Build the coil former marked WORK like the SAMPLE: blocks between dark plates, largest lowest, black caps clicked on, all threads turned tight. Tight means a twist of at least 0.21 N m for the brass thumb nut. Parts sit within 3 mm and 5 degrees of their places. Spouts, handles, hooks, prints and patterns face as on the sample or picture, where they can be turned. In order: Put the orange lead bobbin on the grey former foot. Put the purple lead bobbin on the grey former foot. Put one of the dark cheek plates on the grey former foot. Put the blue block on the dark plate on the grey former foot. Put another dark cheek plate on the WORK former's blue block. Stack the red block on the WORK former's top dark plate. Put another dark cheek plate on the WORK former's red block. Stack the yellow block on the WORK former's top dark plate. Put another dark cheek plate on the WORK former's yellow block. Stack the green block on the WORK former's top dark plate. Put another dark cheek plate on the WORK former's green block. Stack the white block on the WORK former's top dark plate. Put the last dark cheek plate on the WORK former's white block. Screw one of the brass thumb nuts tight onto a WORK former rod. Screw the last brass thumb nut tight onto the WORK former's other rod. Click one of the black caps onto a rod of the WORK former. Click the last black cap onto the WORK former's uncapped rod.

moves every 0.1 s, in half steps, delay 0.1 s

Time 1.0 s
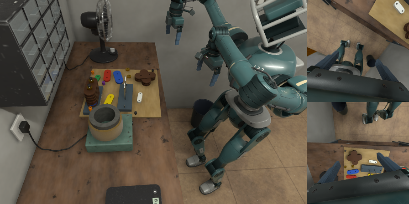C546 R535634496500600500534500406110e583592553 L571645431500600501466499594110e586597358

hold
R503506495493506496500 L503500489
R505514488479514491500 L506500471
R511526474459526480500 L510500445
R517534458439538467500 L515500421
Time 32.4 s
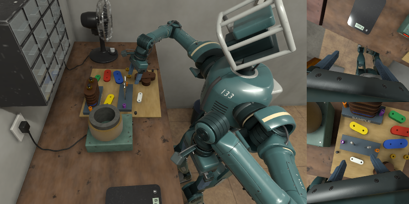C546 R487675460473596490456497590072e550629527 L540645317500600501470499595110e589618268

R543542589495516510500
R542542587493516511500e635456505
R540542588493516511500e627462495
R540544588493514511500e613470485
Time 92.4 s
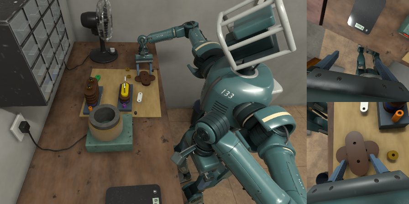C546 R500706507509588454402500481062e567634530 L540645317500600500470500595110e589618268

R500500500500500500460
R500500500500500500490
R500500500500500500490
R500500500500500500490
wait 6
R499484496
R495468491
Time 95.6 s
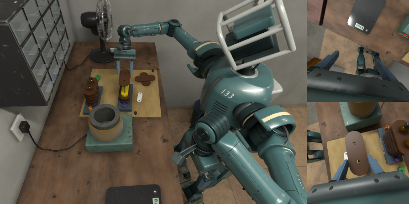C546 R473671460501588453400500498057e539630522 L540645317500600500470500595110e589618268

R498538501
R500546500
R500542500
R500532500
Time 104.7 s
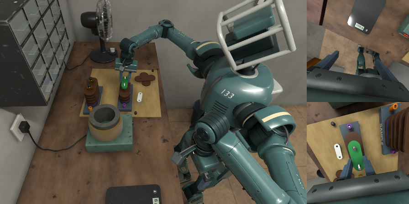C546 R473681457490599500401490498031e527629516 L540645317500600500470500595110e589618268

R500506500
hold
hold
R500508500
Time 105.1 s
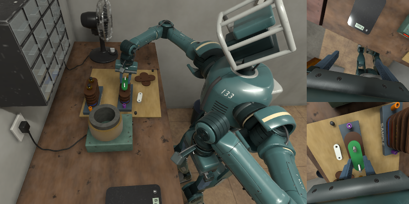C546 R473682457490599500401490498031e527629516 L540645317500600500470500595110e589618268

R500518500
R500526500
R500526500
R500522500
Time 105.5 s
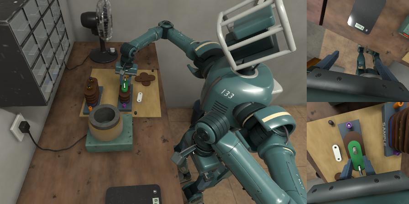C546 R474687457490599500401490498031e527630516 L540645317500600500470500595110e589618268

R500516500500500500513
hold
R500502500
hold
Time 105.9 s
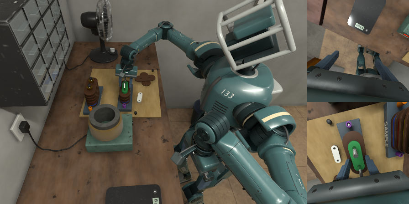C546 R474689457490599500401490498044e527631516 L540645317500600500470500595110e589618268

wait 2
R500482500500502500500
R500464500498506501500
R500446500495516504500
R503438503491528505528
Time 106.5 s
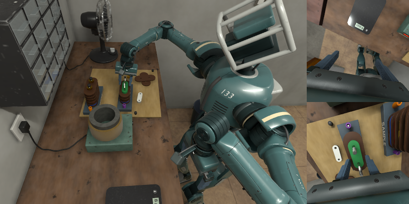C546 R473680457488599498401488507044e528630516 L540645317500600500470500595110e589618268

R510442509487534506500
R514454516487534506500
R518468523487534506500
R525480530487534506500
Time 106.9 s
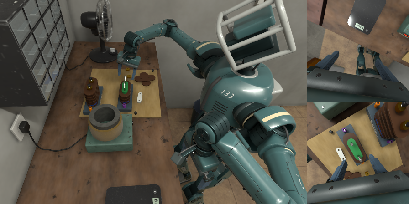C546 R476672461483598493406485530072e535629520 L540645317500600501470499595110e589618268

R530496538487534506500
R534508545487534506500
R541518552487534504500
R544524555487534504500
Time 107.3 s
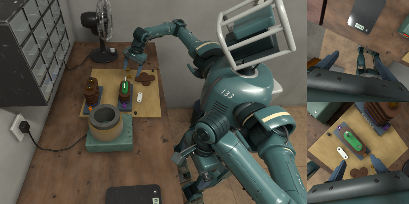C546 R483672470476596489417485554072e551631527 L540645317500600501470499595110e589618268

R544528555487532506500e603518518
R544530555487532506500e602522510
R541534554487534506500
R541538552487534506500
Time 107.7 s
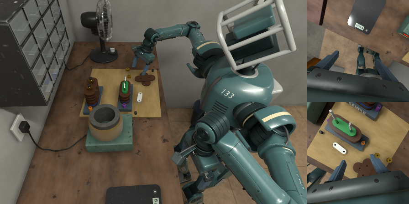C546 R493679482468594488434487574072e573635530 L540645317500600501470499595110e589618268

R540542550487534504500
R536544549487534504500
R532550546489534506500
R531554542489534506500e573514480
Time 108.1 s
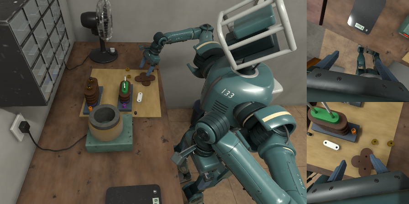C546 R502690494460591489459493591072e592637527 L540645317500600501470499595110e589618268

R530558538487534506500e564518476
R525556536487532506500e556518477
R520544527491524503500
R513530519494516502500
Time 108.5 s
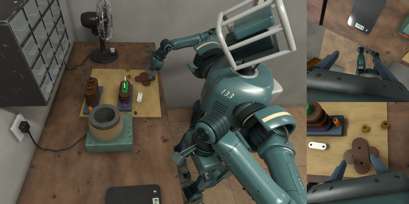C546 R507699501455589490477499597072e604640522 L540645317500600500470500595110e589618268

R505516509498508501500
hold
R500500500
hold
hold
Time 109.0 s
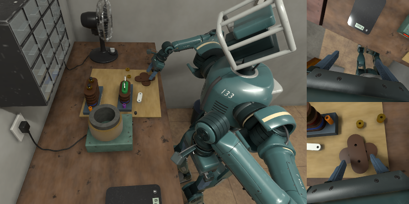C546 R507702502454588491481500598072e605641522 L540645317500600500470500595110e589618268

R500510500
R501520502
R501524502
R500522500
hold
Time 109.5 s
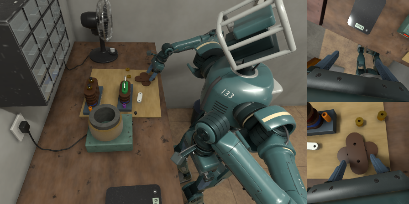C546 R508706502454588491481500598072e604641522 L540645317500600500470500595110e589618268

hold
R500500500
R500500500500500500460
R500500500500500500460
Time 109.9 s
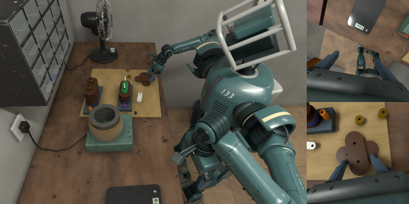C546 R507706502454588491481500598070e604641522 L540645317500600500470500595110e589618268

R500500500500500500460
R500500500500500500460
R500500500500500500490
R500500500500500500490
R500500500500500500490
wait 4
R499482498500496500500e504500499
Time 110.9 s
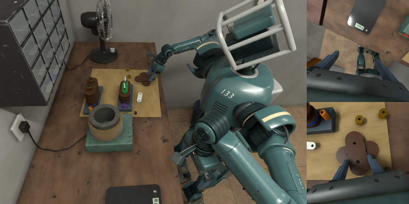C546 R507706502454588491481500598057e604641522 L540645317500600500470500595110e589618268

R496462495500490500500e502498499
R492444488500478500500
R487434479500468500500
R483430476500462500500
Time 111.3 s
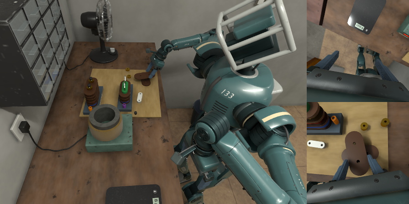C546 R506696500456589485466500594057e603639523 L540645317500600500470500595110e589618268

R483428476499460503500e472500510
R483428476499462503500e468504511
R482430477500462500500e459498516
R480436473500460500500e449494517
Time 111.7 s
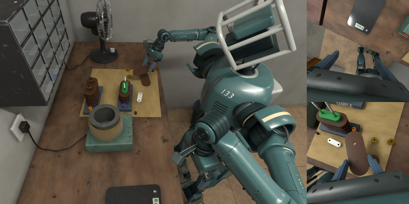C546 R502680494462588472441500581057e596638526 L540645317500600500470500595110e589618268

R477442470500460500500e440498516
R471450465500462500500
R468458462501462502500
R464468455501462502500
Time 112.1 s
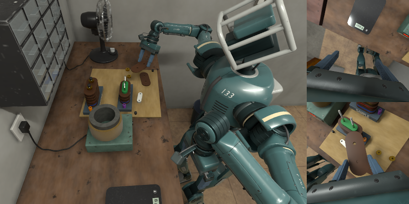C546 R496669487472588462420500560057e582637529 L540645317500600500470500596110e589618268

R461476452500462500500
R455486448500462500500
R452494444500462500500
R452500444500462500500
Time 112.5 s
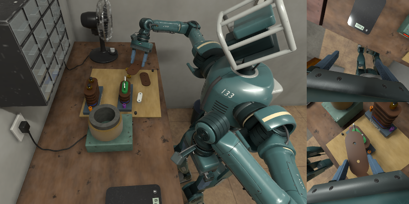C546 R485666474486588455405501531057e562633529 L540645317500600500470500595110e589618268

R454506446501462502500
R455512448501462502500
R456514450500464500500
R464512462500472500500
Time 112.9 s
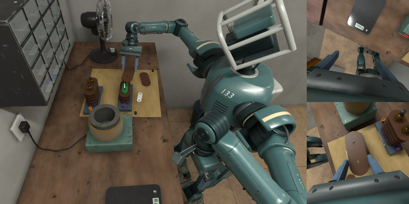C546 R477668464497588453400500506057e544630525 L540645317500600500470500595110e589618268

R477510474501482502500
R490506489501492502500
hold
hold
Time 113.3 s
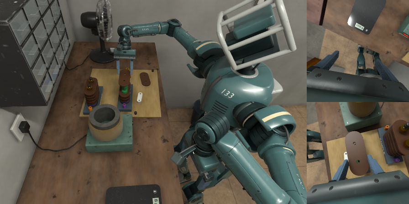C546 R473670460501589454400500498057e538630522 L540645317500600500470500595110e589618268

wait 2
R500510500497500499500
R500522500496500499500
R499538503
R499546503
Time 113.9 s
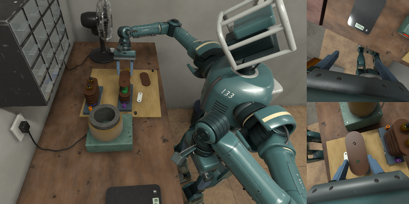C546 R473673460501588452400500498057e539630523 L540645317500600500470500595110e589618268

R500542500
R500532500
R500516500
R500504500
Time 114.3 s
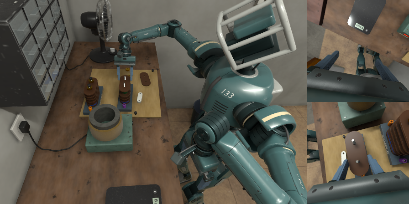C546 R473682461501588452400500498057e539631523 L540645317500600500470500595110e589618268

hold
hold
R500508500
R500518500
R500520500
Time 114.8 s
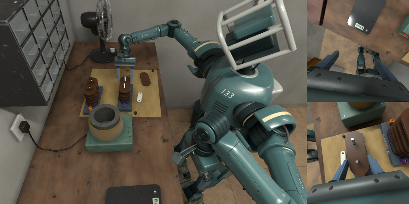C546 R473683461501588452400500498057e539631523 L540645317500600500470500595110e589618268

R500516500500500500513
R500508500
R500504500
hold
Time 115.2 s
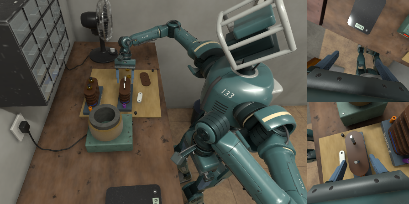C546 R473686461501588452400500498070e539631523 L540645317500600500470500595110e589618268

hold
hold
R502482499
R504462501498500501470
R515436501494502500500
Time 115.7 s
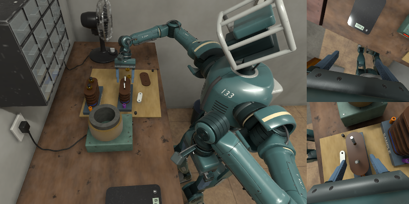C546 R474680461501587451400500498062e540631523 L540645317500600500470500595110e589618268

R528416501492504501500
R544410504489504499500
R559420506487504500500
R571458505487504500500e572514520
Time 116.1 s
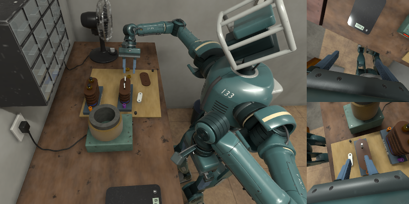C546 R482664461499583445400499501040e549630526 L540645317500600501470499595110e589618268

R576502506487504500500e585522520 Le498504501
R556550504485504499500e576520512
R527584499485504499500
R508602497487504498500
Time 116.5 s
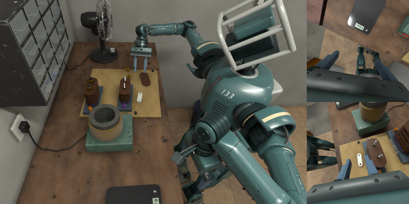C546 R494675462497577436400500505040e564634529 L540645317500600500470500595110e589618268

R501602497489504499500
R499600498490506501500
R497594499490504501500
R498572501494504500500
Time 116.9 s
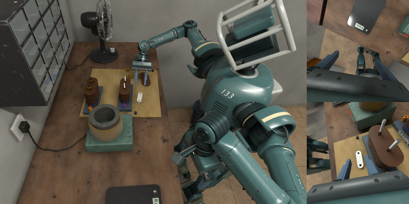C546 R495694462495572431400500508040e563633529 L540645317500600500470499595110e589618268

R498548501496502499500
R499524498
hold
hold
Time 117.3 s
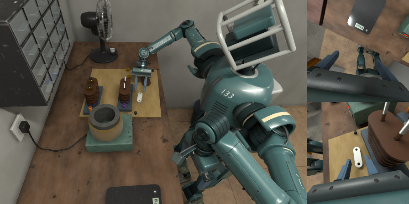C546 R494700462494571430400500509040e561633529 L540645317500600500470500595110e589618268

hold
hold
R503516503
R506530504500502500500
R503536503
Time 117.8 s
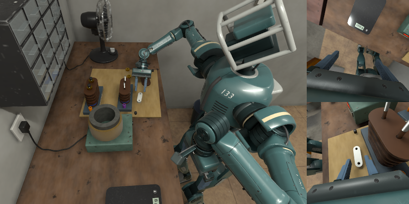C546 R495704462494571430400500509040e561633529 L540645317500600500470500595110e589618268

R500532500
R500518500
R500506500
hold
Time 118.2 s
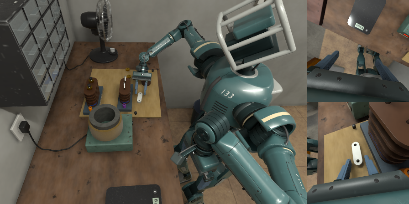C546 R495708462494571430400500509040e559633529 L540645317500600500470500595110e589618268

R500500500500500500460
hold
hold
hold
